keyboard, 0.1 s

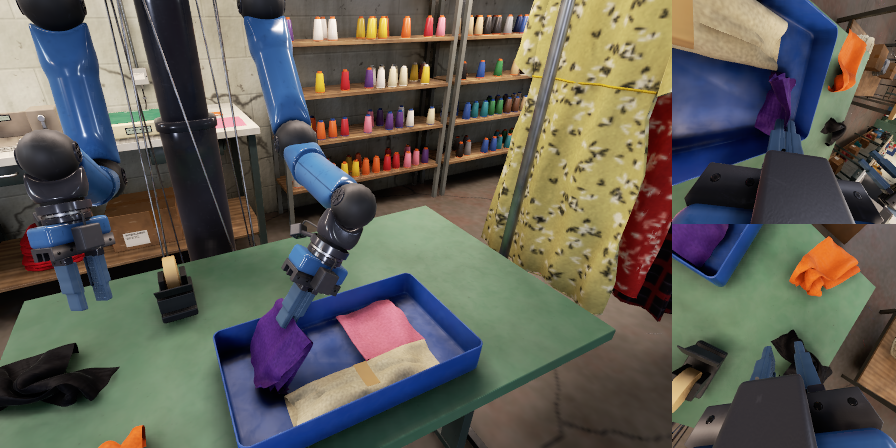R -389 382 452, 16 93 -33, -37 -26 -89, 30. L -88 449 472, -51 79 -35, -72 -61 -33, 3. Base. Camera 548, 0 49 87, 100 1 0

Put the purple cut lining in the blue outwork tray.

L> d5 f6 w3 k1
